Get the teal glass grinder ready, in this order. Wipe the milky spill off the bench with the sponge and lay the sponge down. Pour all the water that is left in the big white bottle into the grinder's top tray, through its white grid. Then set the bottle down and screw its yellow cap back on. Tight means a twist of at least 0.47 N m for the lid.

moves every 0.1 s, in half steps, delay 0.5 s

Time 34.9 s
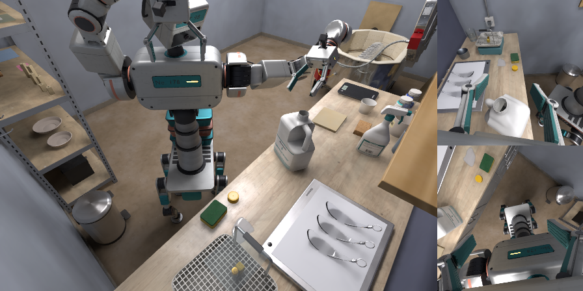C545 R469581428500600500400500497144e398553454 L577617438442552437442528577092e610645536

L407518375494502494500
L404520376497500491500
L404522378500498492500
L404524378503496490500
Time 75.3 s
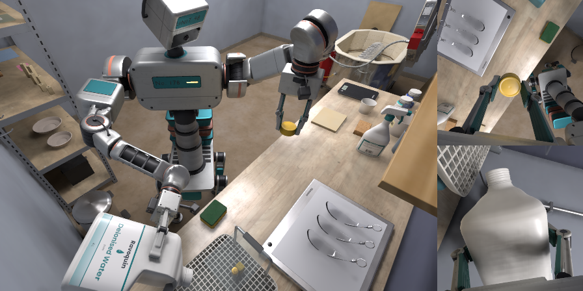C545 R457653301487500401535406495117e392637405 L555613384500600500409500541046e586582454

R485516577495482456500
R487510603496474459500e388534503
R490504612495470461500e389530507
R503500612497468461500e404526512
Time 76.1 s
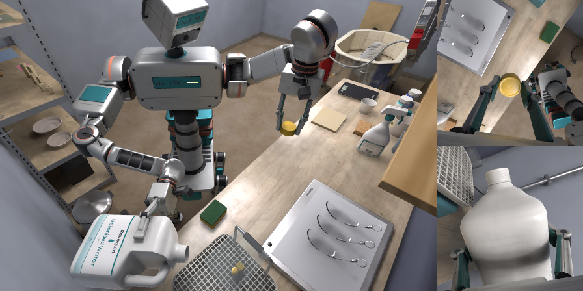C545 R453659317494501400483401500117e376649406 L554613384500600500409500541046e586582454

R555484601508468461500e476522509
R562484597509468463500e489522509
R569480595510466461500e500520506
R575480590512468462500e507520504
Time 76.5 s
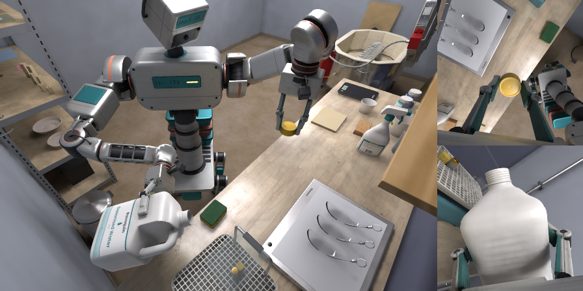C545 R456658335512500401461408495117e364653409 L554613384500600500409500541046e586582454

R582482586514466462500e518518501
R588480582516468463500e527518500
R591482578517468465500e532520499
R595484573519468466500e540518500
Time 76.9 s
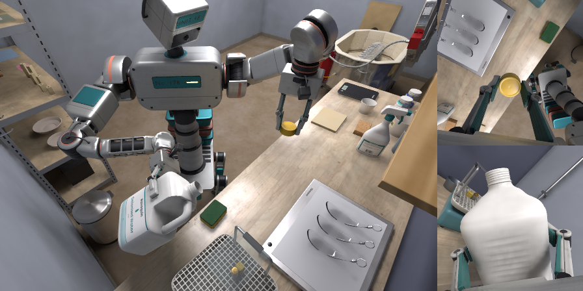C545 R465655350529501404444419482117e362657411 L555613384500600500409500541046e586582454

R600484571521466467500e544516499
R602486563523466467500e546516500
R605490560523468467500e551512499
R607494554525468468500e552512499
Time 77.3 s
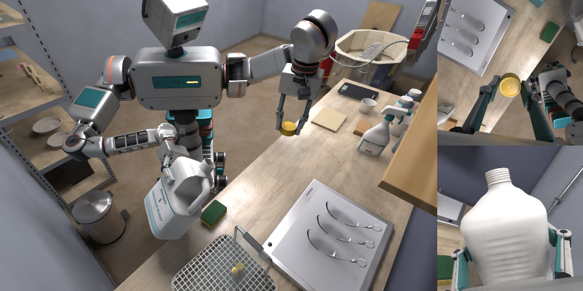C545 R477653362544500410434433467117e364660411 L555613384500600500409500541046e586582454

R609498548527468468500e554510500
R608504542528468471500e552512501
R606512535529466473500e551514505 L496500499
R607520527530466476500e550514507 L482502497
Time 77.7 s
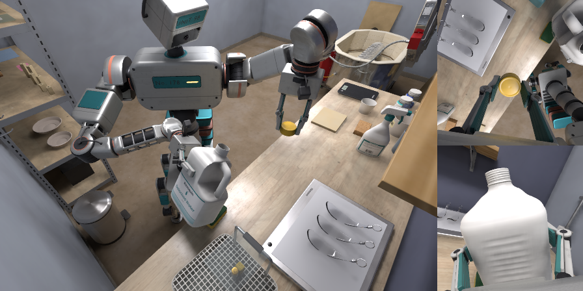C545 R495651373561500421430453446117e373663411 L555613384500600500409500541046e586582454

R603528519532466477500e548516508 L463508493
R593542512529470480500e545522512 L439514487
R577556507526474483500e537530516 L423518485
R551566503e523538520 L419524485
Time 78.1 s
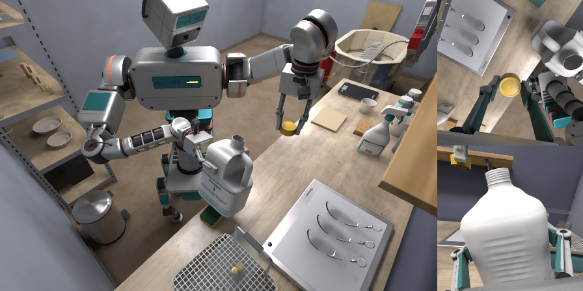C545 R513651380574500433435475428117e382665411 L555613384500600500409500541046e586582454

R525568499 L424528487
R508560500503496499500 L440536492
R502548501 L456538495
R500530500 L473528498
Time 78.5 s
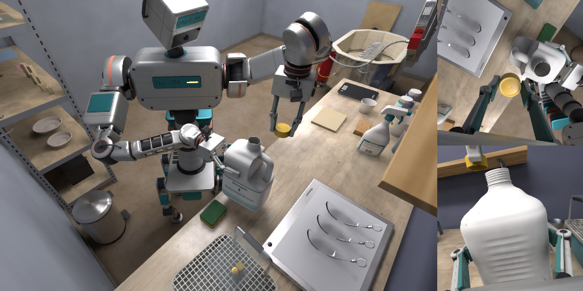C545 R529657383585500447447495416117e390669413 L547614382501600500409500541046e583583450

hold
L497504501499500502500
hold
hold
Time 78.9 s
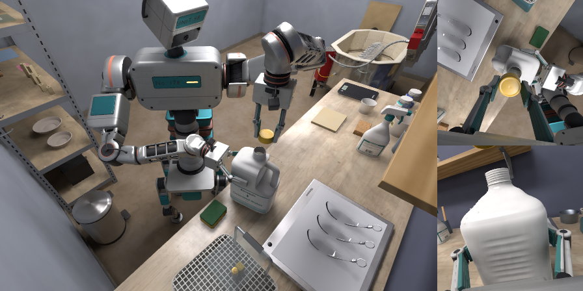C545 R532666383587500450450499413117e391674415 L537619381501600500409501541046e581585446

hold
hold
hold
L500500500
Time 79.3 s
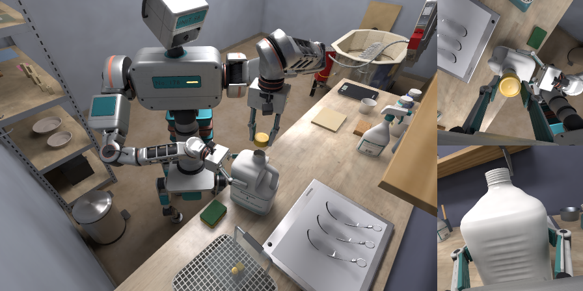C545 R532668383587500450450500413117e391677417 L535621381500600500409500541046e581587444

hold
hold
hold
R500500500500500500500
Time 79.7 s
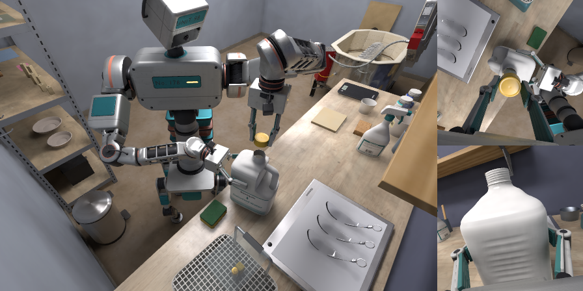C545 R532668383587500450450500413117e391677417 L535622381500600500409500541046e581588444

hold
hold
hold
hold
